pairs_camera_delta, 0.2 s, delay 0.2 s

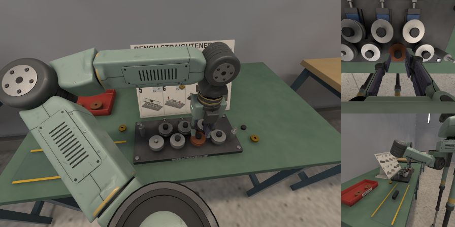R 101 59 480, 0 66 75, 99 -9 8, 34. Base. Head -7 49. Camera 496, 0 -66 -75

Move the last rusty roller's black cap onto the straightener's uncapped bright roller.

position x=-1 y=+13 z=+14 | base forward=+0 left=+0 turn_left=+0.0
